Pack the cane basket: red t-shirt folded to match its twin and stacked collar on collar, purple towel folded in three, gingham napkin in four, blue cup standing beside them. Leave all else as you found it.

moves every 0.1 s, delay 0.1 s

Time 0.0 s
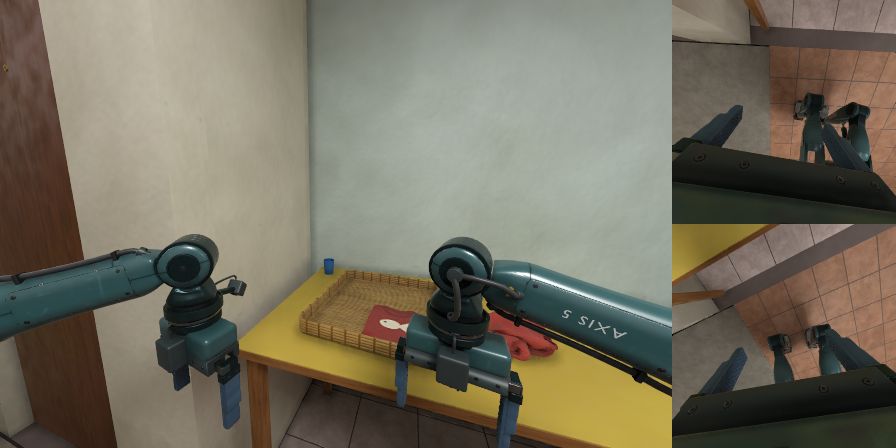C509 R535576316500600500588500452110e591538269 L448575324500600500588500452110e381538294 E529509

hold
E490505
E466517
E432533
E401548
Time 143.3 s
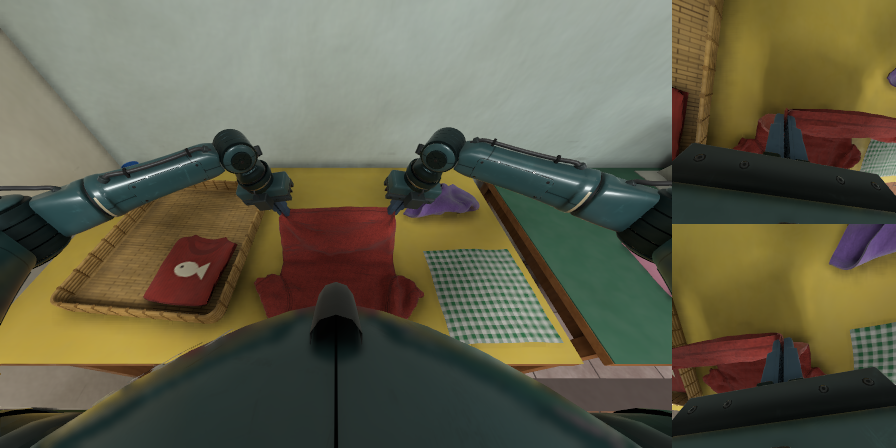C550 R534609355480596521598519504003e604552295 L462609355520596520598480495004e393556296 E500550

R501521519502501498500e488504508 L501521519502499502500
R500520519502500498500 L500521519502500502500
R500521519502500497500 L500521519502500502500
R500521519502501497500 L500521519502499503500
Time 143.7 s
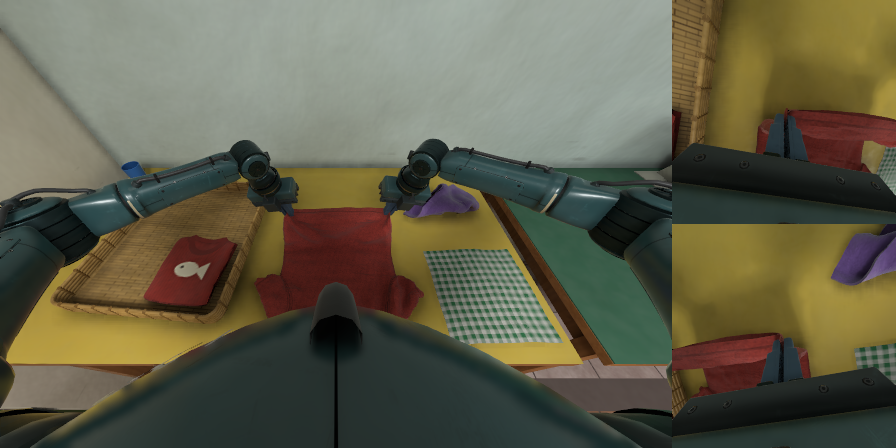C550 R534619364484596524599515504003e597556300 L462619364516596523599484496004e400560299 E500550

R500521519502501498500 L500521519502499503500
R500521519502501498500 L501521519502499502500e516504508
R500521519502501498500 L501521519502499502490
R500521519502501498500 L500520520502500502500
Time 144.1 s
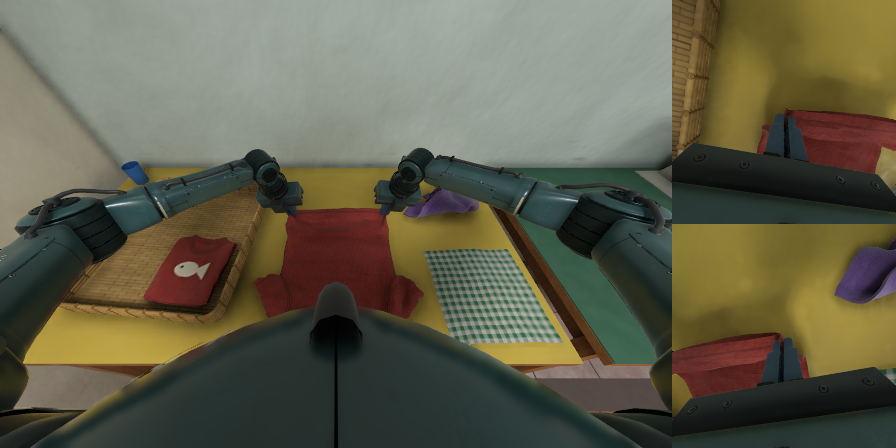C550 R534627371487596526599513503003e591559302 L462627371513596525599487497004e405562302 E500550

R501521519502500497500 L500521519502500502500
R501520518502500497500 L500520518502499503500
R500518518502501498500 L501519517503499503500
R500518517503501498500 L501519517503499502500
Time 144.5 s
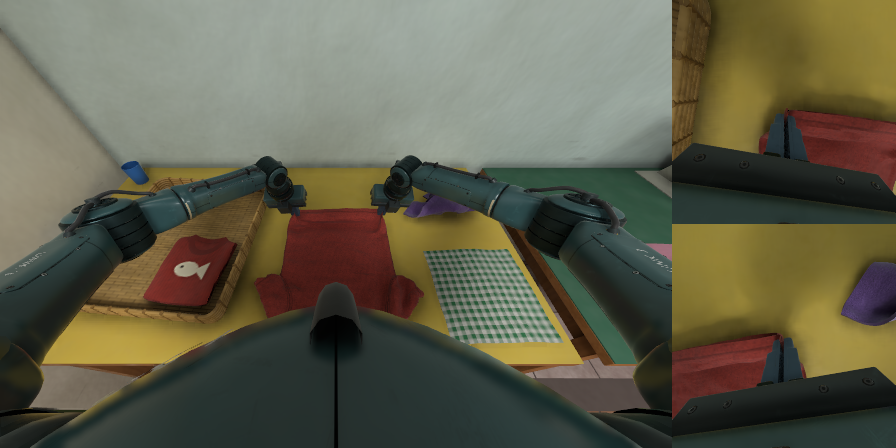C550 R534637380491595529600509503003e580563305 L462637380509596528600491497003e416566305 E500550

R500518515503501498500 L500518516503499502500
R500511510 L500511510
R500503504
hold
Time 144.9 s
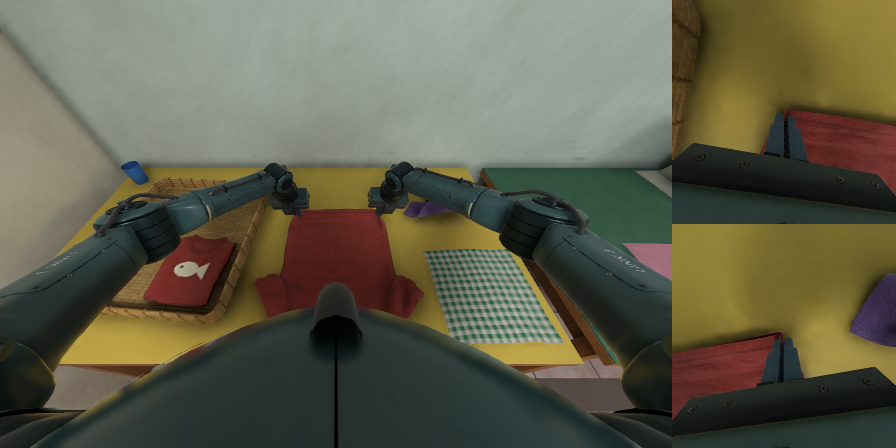C550 R534642384492595531600507502003e575566306 L462642384507595531600493498003e422568306 E500550

R501500500500500499500
R501500500 L499500500
hold
hold
R500500500500500500506 L500500500500500501500
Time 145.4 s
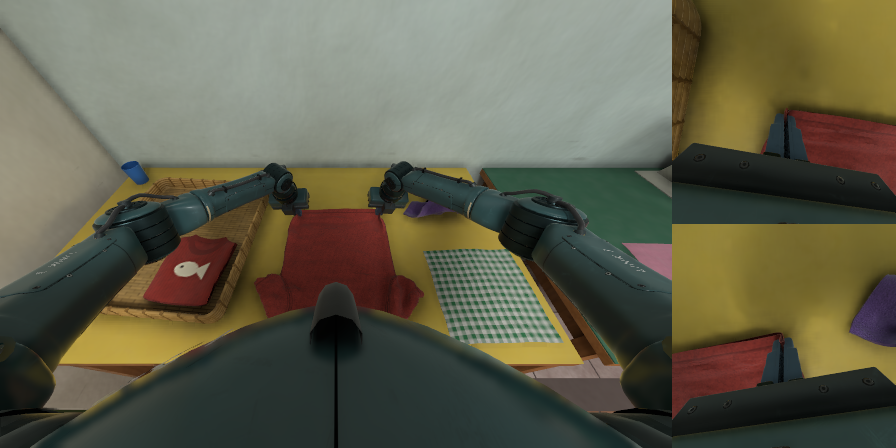C550 R534642384493595531600506502003e575566306 L462642384507595531600493498003e422568306 E500550

hold
hold
hold
R500500500500500500509
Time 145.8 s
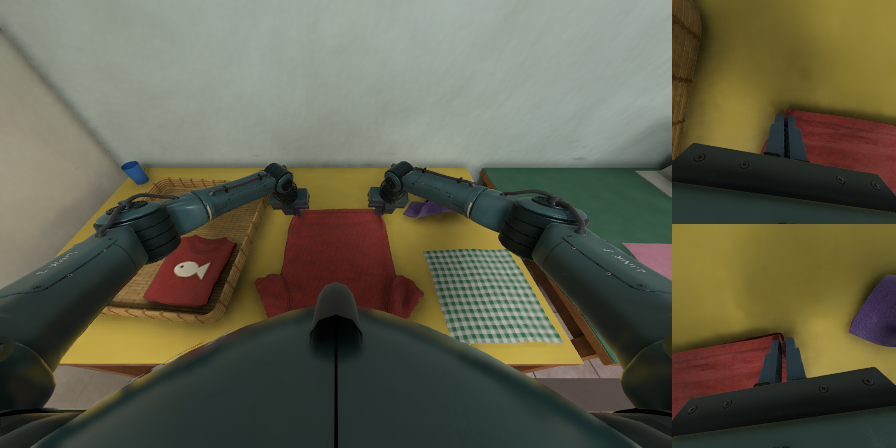C550 R534642384493595531600506502008e575566306 L462642384507595531600494498003e422568306 E500550

hold
R500500500500500500508
hold
R500498500
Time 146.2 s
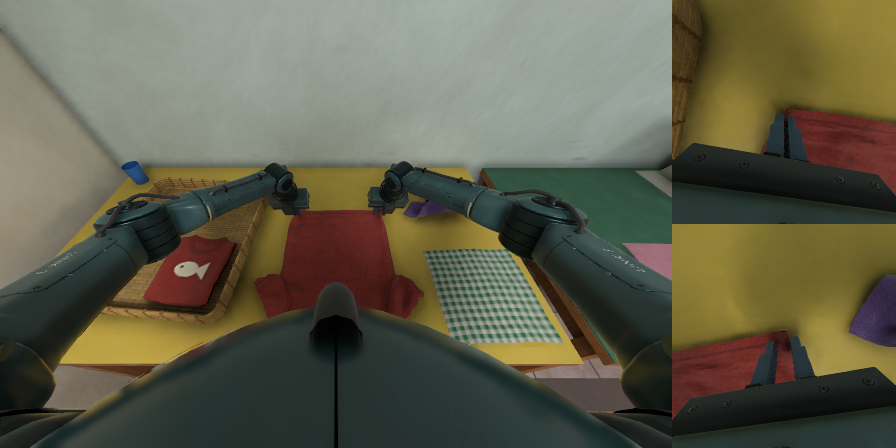C550 R534642384493595531600506502024e575566306 L462642384507595531600494498003e422568306 E500550

R500488498
R500477496500500500503e514486501
R500471495
R498472493500500500503
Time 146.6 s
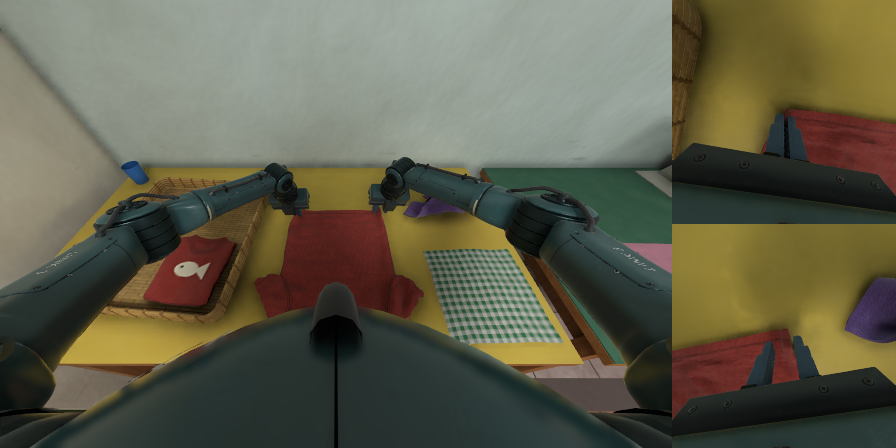C550 R534637383493595531600506502027e578563306 L462642384507595531600494498003e422567306 E500550

R490479485500498500500
R482485476501496499500
R478489471501495498500
R478489470500494498505
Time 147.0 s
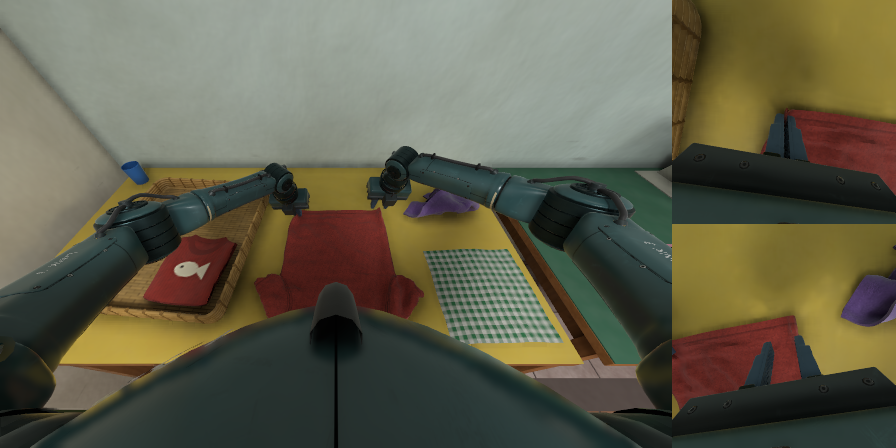C550 R528627375493594532600505506030e584559305 L462642384507595531600494498003e422568306 E500550

R478489470500494499500
R477489470501495499500e504494500
R477489470501495499500
R477488470500495498504
